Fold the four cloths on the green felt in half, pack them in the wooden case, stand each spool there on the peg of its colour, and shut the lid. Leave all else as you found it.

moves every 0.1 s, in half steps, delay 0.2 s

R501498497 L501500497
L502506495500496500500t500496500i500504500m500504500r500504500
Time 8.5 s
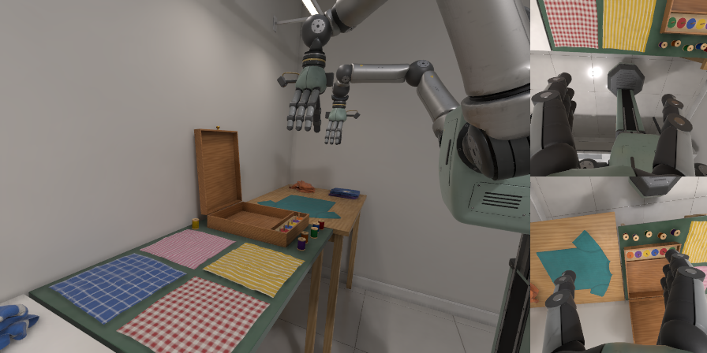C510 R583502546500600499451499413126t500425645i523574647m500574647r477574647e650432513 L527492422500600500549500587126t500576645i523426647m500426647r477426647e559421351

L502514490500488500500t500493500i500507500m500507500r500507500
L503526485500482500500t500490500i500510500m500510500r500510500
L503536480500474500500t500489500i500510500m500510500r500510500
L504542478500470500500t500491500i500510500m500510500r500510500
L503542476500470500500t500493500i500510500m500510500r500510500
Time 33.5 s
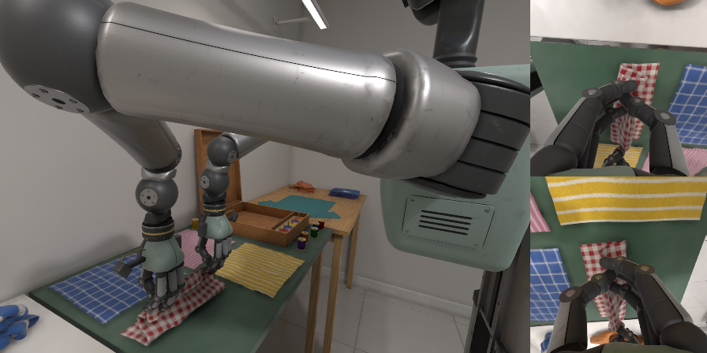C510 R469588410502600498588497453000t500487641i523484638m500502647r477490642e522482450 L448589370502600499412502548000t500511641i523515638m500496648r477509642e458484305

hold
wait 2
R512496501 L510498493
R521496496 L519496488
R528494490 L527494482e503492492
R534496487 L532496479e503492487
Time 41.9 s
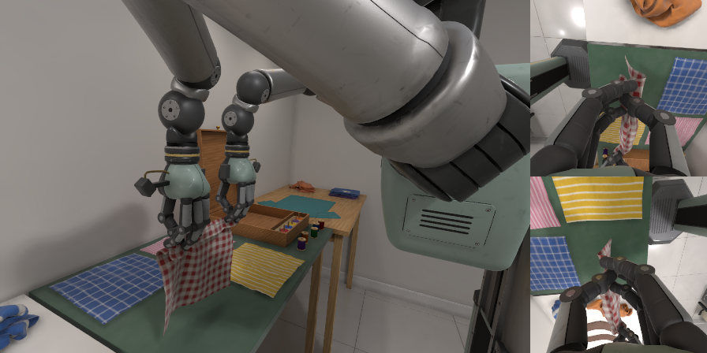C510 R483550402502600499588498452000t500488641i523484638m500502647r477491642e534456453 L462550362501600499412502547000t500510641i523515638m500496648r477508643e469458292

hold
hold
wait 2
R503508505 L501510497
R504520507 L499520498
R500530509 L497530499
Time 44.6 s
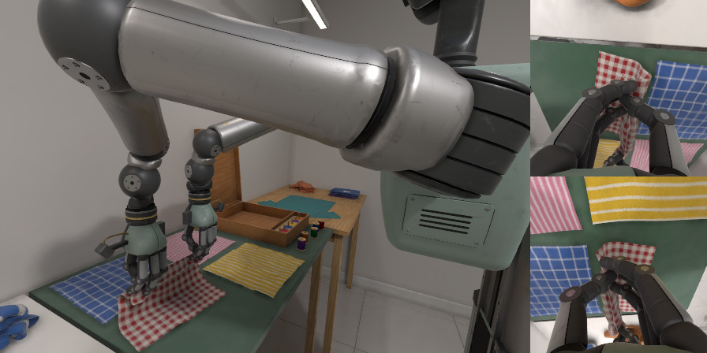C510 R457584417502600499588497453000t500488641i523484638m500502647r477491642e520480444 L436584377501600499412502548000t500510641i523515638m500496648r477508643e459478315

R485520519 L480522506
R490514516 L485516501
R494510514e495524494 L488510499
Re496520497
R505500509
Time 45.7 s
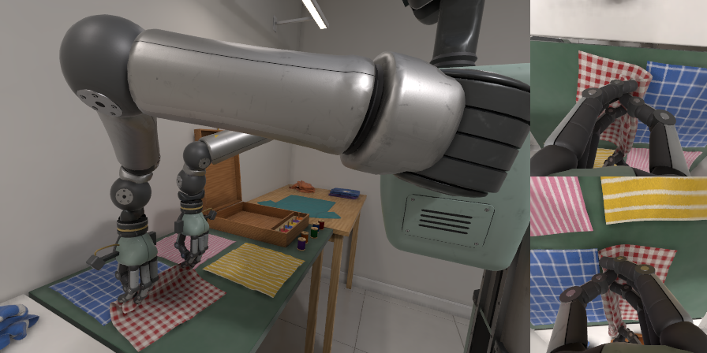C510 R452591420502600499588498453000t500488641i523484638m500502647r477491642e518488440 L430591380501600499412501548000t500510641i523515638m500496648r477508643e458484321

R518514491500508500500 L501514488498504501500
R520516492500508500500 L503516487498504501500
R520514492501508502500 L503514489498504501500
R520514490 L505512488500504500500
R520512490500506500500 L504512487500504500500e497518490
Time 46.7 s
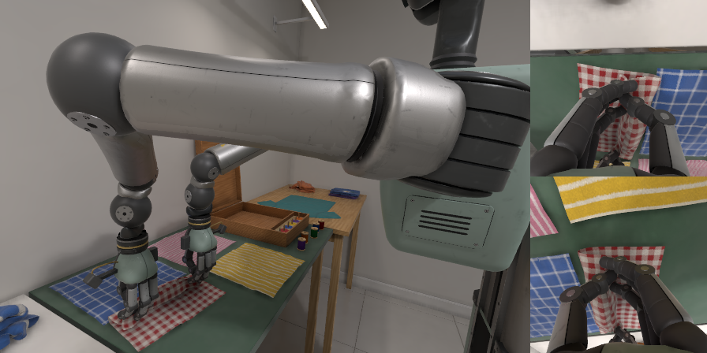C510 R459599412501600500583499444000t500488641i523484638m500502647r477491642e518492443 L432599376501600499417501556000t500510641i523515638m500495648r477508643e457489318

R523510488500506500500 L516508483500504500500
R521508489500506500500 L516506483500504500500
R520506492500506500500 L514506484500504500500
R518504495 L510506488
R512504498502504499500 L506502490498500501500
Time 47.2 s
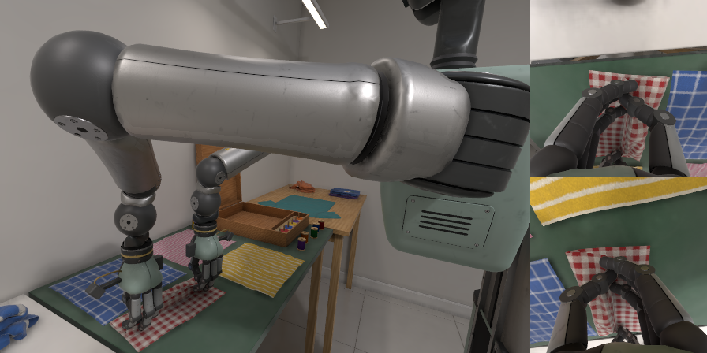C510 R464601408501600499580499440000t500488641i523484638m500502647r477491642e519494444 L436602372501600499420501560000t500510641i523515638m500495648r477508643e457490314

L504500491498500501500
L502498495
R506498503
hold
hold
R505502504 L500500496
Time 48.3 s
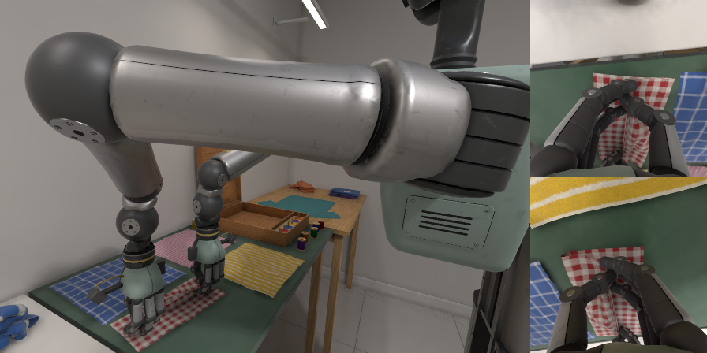C510 R465603407501600500579499439000t500488641i523484638m500502647r477491642e519495444 L437603371501600499421501561000t500510641i523515638m500495648r477508643e457491313

Rt500520489r500493496 Lm500522488
Rt500512494i500510504m500491494r500503500 Lt500487493i500490504m500512493r500499499
R505500504t500496501i500526508m500510499r500521504 Lt500504501i500474508m500493498r500483503
Rt500484504i500538508m500521500r500526504 Lt500517503i500462507m500485498r500470503
Rt500481505i500532505m500519500r500530503 Lt500521504i500471504m500482498r500473502
Ri500522501m500518500 Li500479502m500482500r500478501
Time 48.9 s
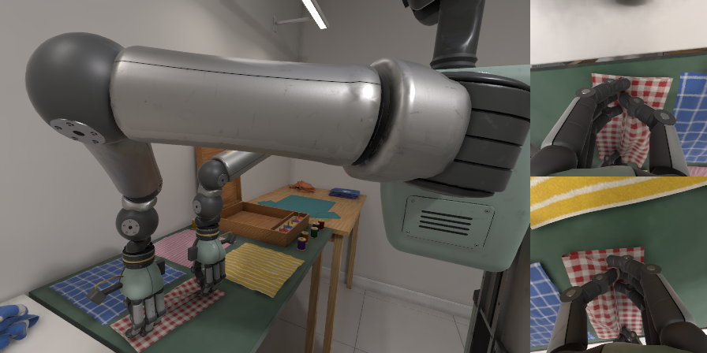C510 R465603407501600500579499439001t500488641i523499644m500507646r477502644e519495444 L437604371501600499421501561000t500510641i523501644m500492647r477498645e457491313

Rt500492501i500511500m500512500 Lt500509502m500489501r500489501
Rt500497500i500505500r500504500
Rm500502500 Lt500502501r500499500
R504500500 L504498500
R506500499m500499500 L506498499
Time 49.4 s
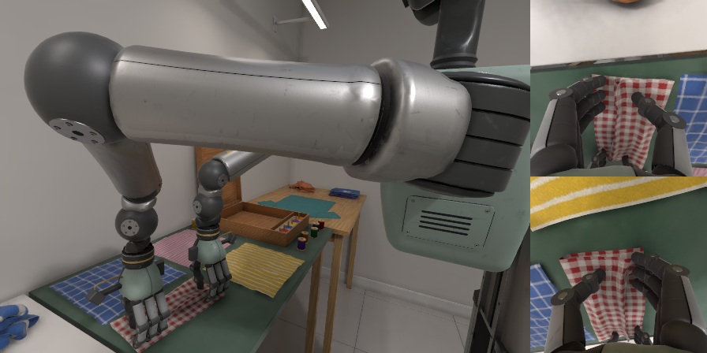C510 R465603408501600500579499439039t500471645i523527646m500528647r477527647e519495444 L437604371501600499420501560038t500529645i523474647m500473647r477473647e457491312

R505498497 L506498499
R507498496 L507500496t500501500
R507498496 L507500496
R508498498 L507498496
R508498498 L507498496t500499500
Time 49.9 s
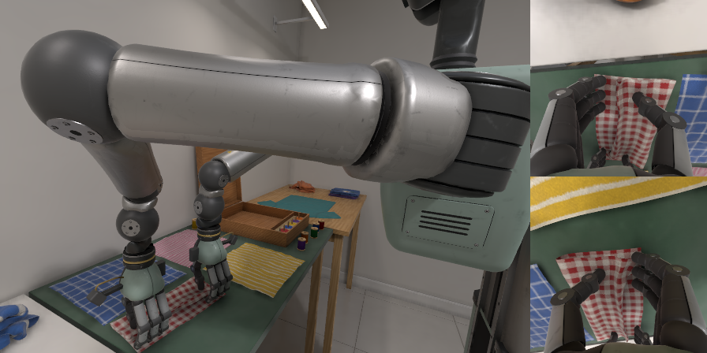C510 R466603407501600500579499439038t500471645i523527646m500527646r477527647e519495445 L438604370501600499420501560040t500530645i523474647m500473647r477473646e457491312

R507498496 L507500496t500498500
R505498497 L507498496
R508498498 L507498496
R508498498 L507500496t500498500
R507498496 L508498498
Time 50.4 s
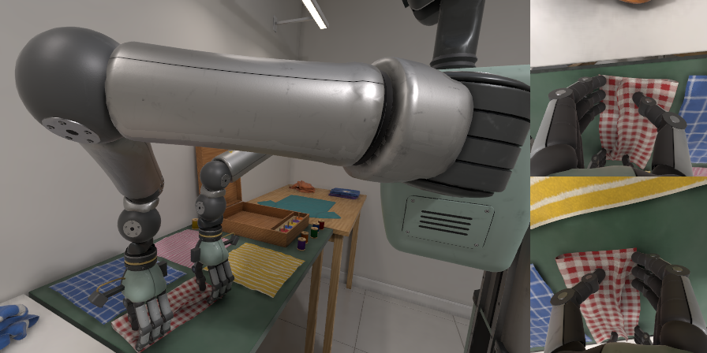C510 R467603406501600500579499439039t500471645i523527646m500527646r477527647e519495445 L439603369501600499420501560039t500530645i523474647m500473647r477473646e457491310

Lt500498499
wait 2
Lt500501500
R503492501 L503492501
R504480500 L504480498
R508466498 L507466496
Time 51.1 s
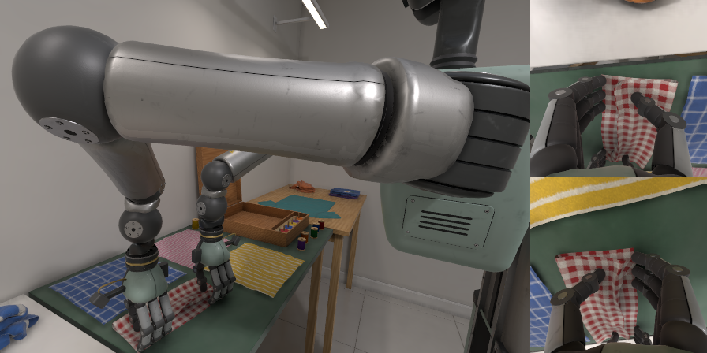C510 R468603405501600500579499439039t500471645i523527646m500527646r477527647e519495445 L440604369501600499420501560037t500528644i523474647m500473647r477473646e457491310

R512458496 L512458496
R519456493 L520456494
R526460489e506468508 L527458491
R529464487e506472508 L530464489
R534470487 L532470488
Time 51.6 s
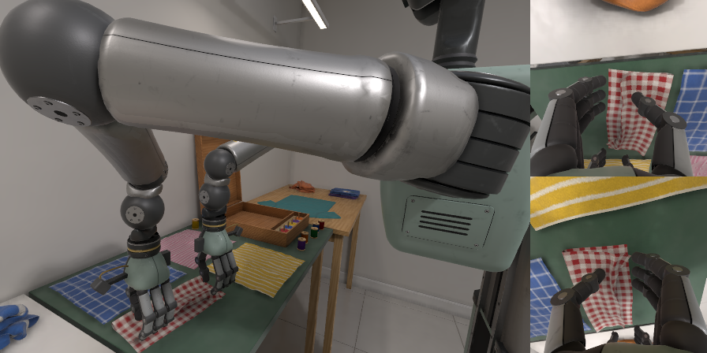C510 R470595404501600500579499439039t500471645i523527646m500527646r477527647e520490448 L442595368501600499420501560038t500529645i523474647m500473647r477473646e458486306

R530480489 L530480489
R525486492 L525486492
R518492495 L518492495
hold
hold
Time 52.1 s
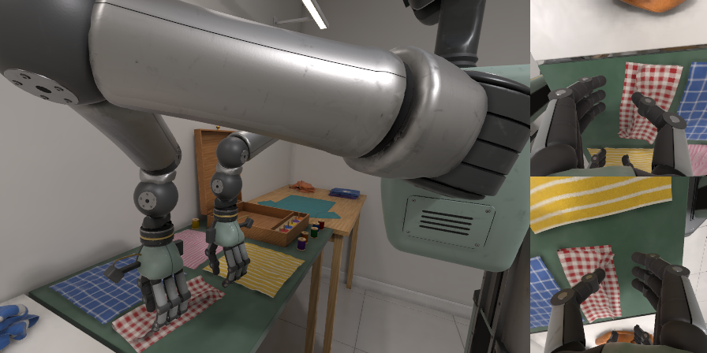C510 R478588401501600500579500439039t500471645i523527646m500527646r477527647e522484450 L449589364501600499420501560038t500529645i523474647m500473647r477473646e459483301

hold
hold
R503498501498500501500
L503496501
L504496503
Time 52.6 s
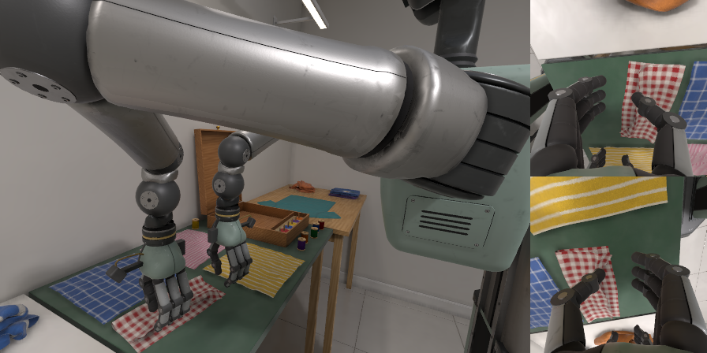C510 R478588401501600500579499439039t500471645i523527646m500527646r477527647e522484451 L450588364501600499420502560038t500529645i523474647m500473647r477473646e459483300

hold
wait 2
Lt500502501i500495501m500498500r500496501
Lt500514504i500483502m500487503r500481503
Lt500527504i500457501m500470503r500454499
Lt500538501i500434485m500460500r500441489
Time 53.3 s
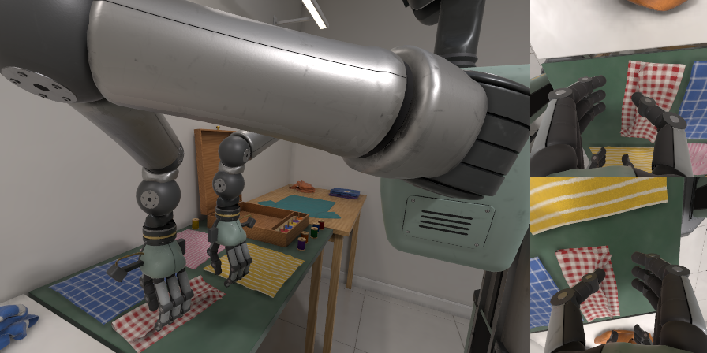C510 R478588401501600500579499439039t500471645i523527646m500527646r477527647e522484451 L450588364501600499420502560039t500529645i523473647m500473647r477473647e459482300

Lt500534498i500445481m500466497r500452486
Lr500474488
Lt500513496i500486490r500487491
Lt500507497r500489491
Lr500492493
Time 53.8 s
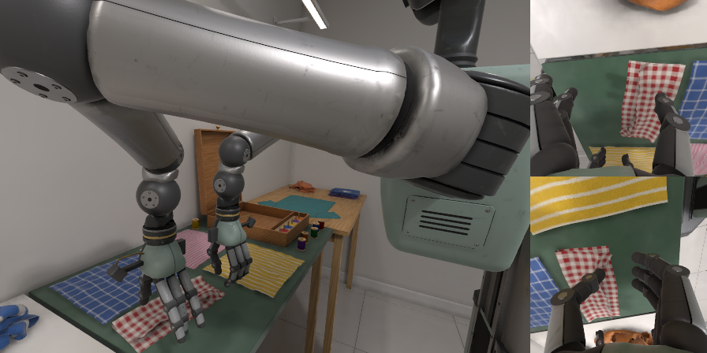C510 R478588401501600500579499439039t500471645i523527646m500527646r477527647e522484451 L450588364501600499420502560123t500569648i523404634m500428648r477408638e459482300

Rt500498501i500504501m500502501r500504501 Lt500503499i500499499r500495496
Rt500487504i500519503m500513503r500517503
Rt500474504i500546499m500530503r500543501
Rt500462501i500559489m500540500r500566485
Rt500466498i500547486m500534497r500555481
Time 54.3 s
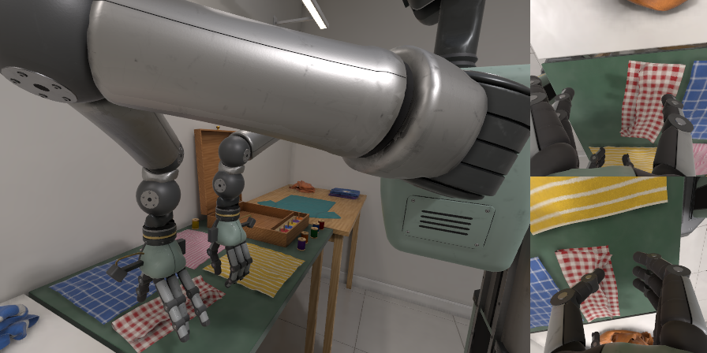C510 R478588401501600500579499439045t500468646i523533648m500531648r477532648e522484451 L450588364501600499420502560126t500576645i523398629m500426647r477398629e459482300

Rt500477496
Rt500486496i500514491r500512491
Ri500511492r500506495
Ri500509493
R506498503t500502499i500505496m500497499 L506496503t500496500m500503499
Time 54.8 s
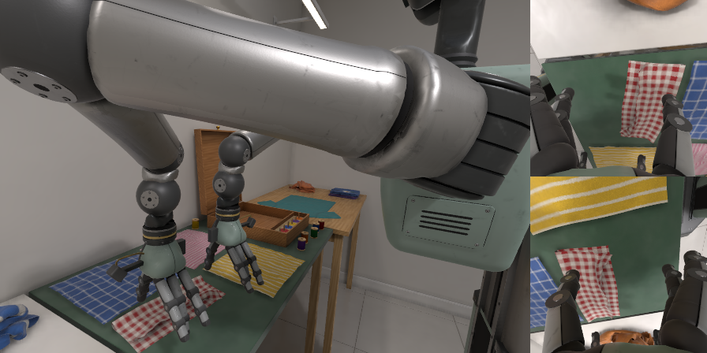C510 R478588401501600500579499439126t500429647i523594636m500573647r477599632e522484451 L450588364501600499420502560126t500576645i523397629m500426647r477398629e459482300

R514496509t500507500m500493500 L513494507t500493500m500507499
R520492517500498500500t500510500m500491500 L523492513500498500500t500490500m500509500
R524490524500496500500t500510500m500490500 L529490521500496500500t500490500m500510500
R527490526500496500500t500509499m500490499 L533490524498496501500t500491500m500510500e498492526
R530490527500496500500t500507499m500489499 L533492524498496501500t500492500m500511500e498492526
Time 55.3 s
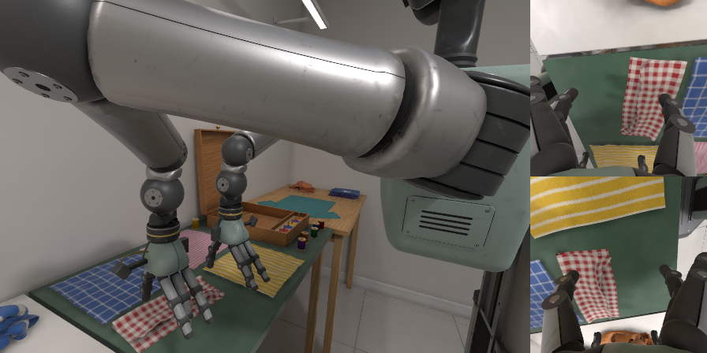C510 R481587403501600500579499439118t500432646i523603629m500567647r477603629e524483454 L452587366501600499420502560118t500569645i523397629m500433647r477398629e459482301

R530492527500496500500t500506500m500490500 L533492524500496500500t500493500m500511500e499496523
R527492526500496500500t500506500m500489500 L533492524500496500500t500494500m500511500
R527492526500496500500t500507500m500489500 L530492523501496502500t500494499m500511500
R527494526500496500500t500508500m500488500 L530494523500494500500t500493499m500512500
R530496527500496500500t500509500m500489500 L533494524t500492499m500512500
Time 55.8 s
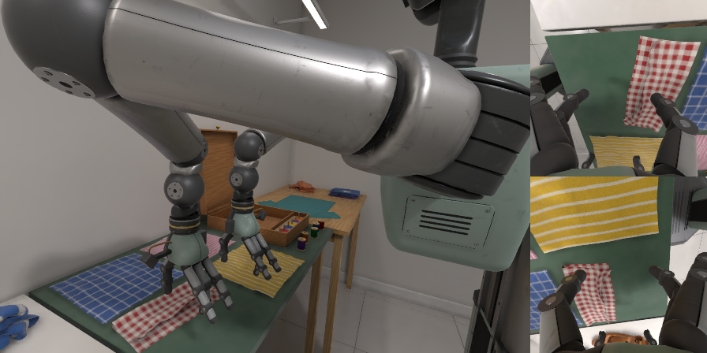C510 R487585410501600500582499442091t500442645i523603629m500551647r477603629e529481462 L461585372501600498418502557090t500557646i523397629m500449647r477398629e458481308

R530496527500496500500t500509500m500489500 L533496524500496500500t500491500m500512500
R527496526499496498500t500509500m500488500 L530496523500496500500t500491500m500511500
R527496526499496498500t500509500m500488500 L530496523500496500500t500491500m500511500
R527496526500496500500t500509500m500489500 L531498525500496500500t500491500m500507500
R526496525500496500500t500509500m500495500 L530498523500496500500t500491500m500505500
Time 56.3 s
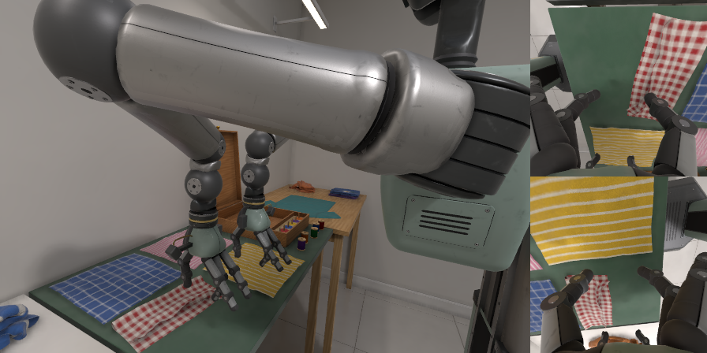C510 R494584417501600499584499446063t500453645i523603629m500534647r477603629e535480470 L468584379501600498415501553063t500547645i523397629m500467647r477398629e458481314

R526498525500496500500t500510500m500496500e521490518 L530498523500496500500t500490500m500505500
R526498525500496500500t500511500e521492518 L528498524501496502500t500489500
R527498526502496499500t500512499 L528498524501496502500t500488500
R527500526t500504499m500493499r500499501 L530498523t500496499i500501501m500507498
R526500525t500513496i500497502m500479493r500497503 L530500523t500487496i500505504m500521492r500504503
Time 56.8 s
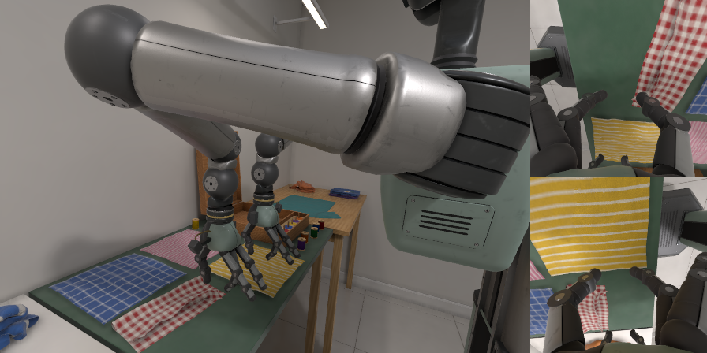C510 R501583425501600499586499449040t500466645i523603629m500523647r477603629e541478476 L476584385500600499413501550040t500534645i523397629m500476647r477398629e459481323

R526500525t500502500i500500499m500501500r500499500 L528502524t500498500i500500499m500499500r500499500
R526502525t500502501i500501499r500501499 L528502524t500498500i500499499m500498501r500499500e506502533
R526504525r500502498 L528504524t500501502m500488504e506502533
R526504525 L528504524e509502534
R525506523 L527506522
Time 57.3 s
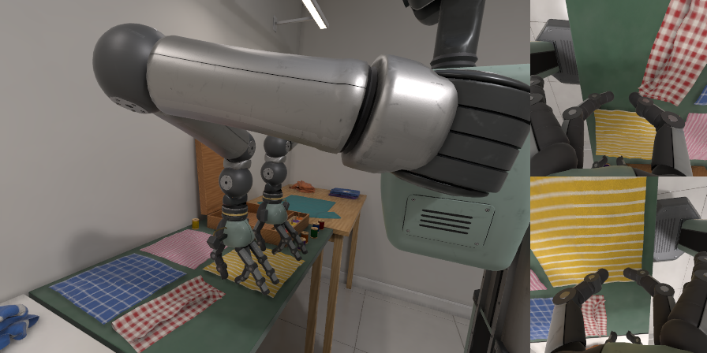C510 R508584432501600500587499450025t500475644i523602630m500518645r477601630e548478482 L483585392500600499413501549024t500525644i523399630m500483645r477397629e460482331

R526506525 L527506522r500499499
R525506526 L527508522r500498498
R525510523 L527510522
R525510523 L525510523
R524510524 L526510525
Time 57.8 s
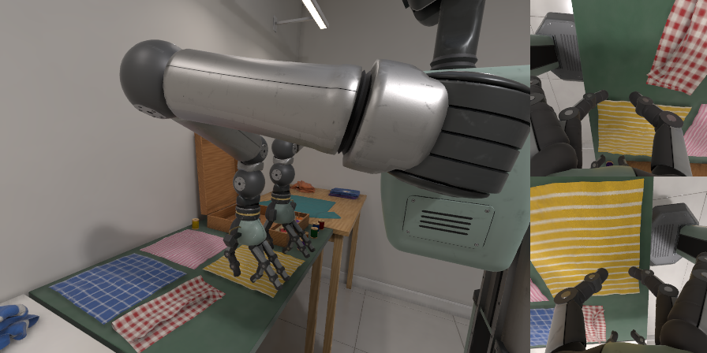C510 R515586440501600500587499450030t500475645i523603629m500522646r477603629e557480489 L491587400500600498413501549030t500525645i523398629m500477647r477399631e463484342

R525512523e527504518 L525510523
R525512523e526504516 L525512523
R524512524e529506517 L527514522
R525514523e524508512 L525514523
R523514522e529516517 L525514523
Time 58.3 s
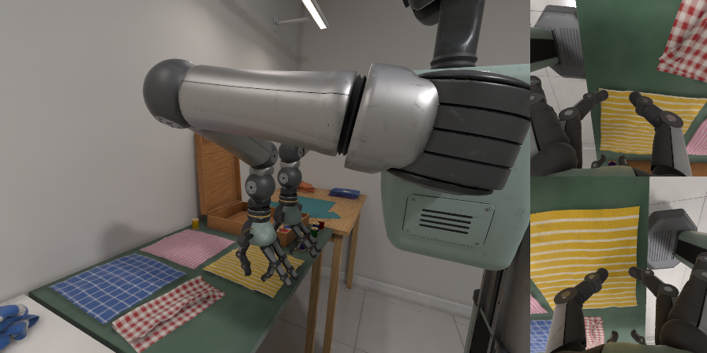C510 R521589446501600500587499450030t500475645i523603629m500522646r477603629e564481493 L498590406500600498413501549030t500525645i523398629m500477647r477399631e466487350

R522512520e532526517 L524514519
R521512518e531526516 L521512518
R516508514e524516512 L516508514502500499500
R509504509 L511506508
R506504503 L506504503
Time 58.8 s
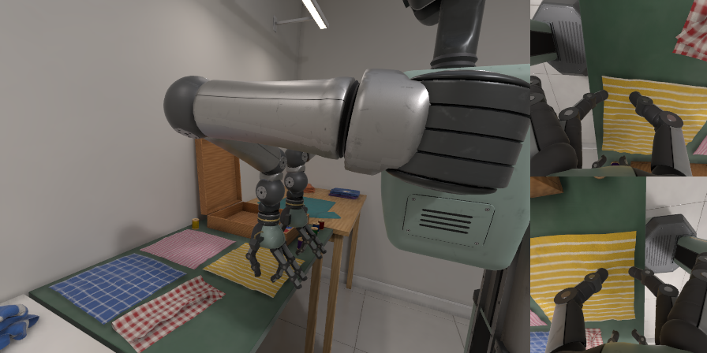C510 R527594453501600500587499450030t500475645i523603629m500522646r477603629e572486497 L504595413500600498413501549030t500525645i523398629m500477647r477399631e470490358

hold
L502500499
hold
hold
hold
hold
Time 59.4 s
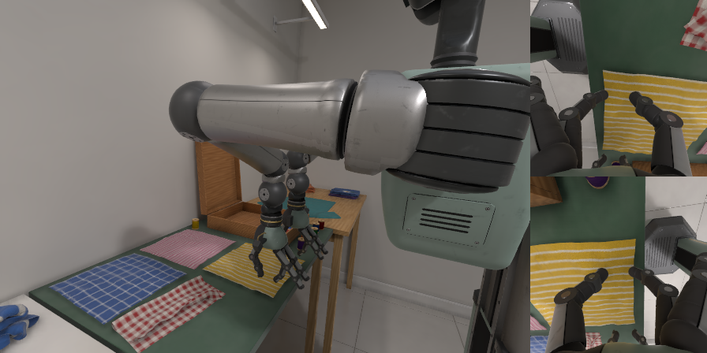C510 R529595455501600500587499450030t500475645i523603629m500522646r477603629e575487498 L505596415500600499413501549030t500525645i523398629m500477647r477399631e470492360

R497496495 L497498495
hold
L500498496
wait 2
R502504499 L501504497
R503512501 L501510497
